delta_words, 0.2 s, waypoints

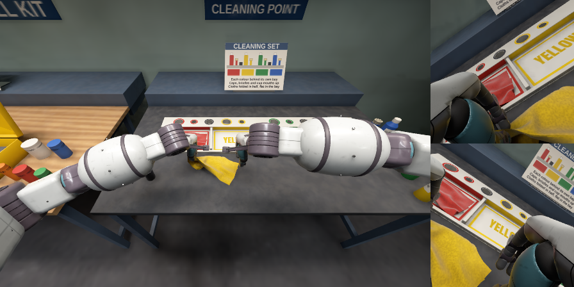R 108 509 406, 0 100 0, 1 0 100, 24, tips 21 36 153, 30 80 154, 6 81 154. L -106 556 455, 0 100 0, 0 0 -100, 0, tips 22 -50 151, 30 -70 154, 6 -69 153. Base. Head 0 46. Camera 634, 0 72 70, 100 0 0

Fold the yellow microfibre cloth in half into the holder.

R left 13 down 12 near 5 tipaway 0 open 4t500497500i500503500m500502500 L left 12 down 18 near 20 tipaway 0t502487495i500511496m500505498 B500500500 E500500
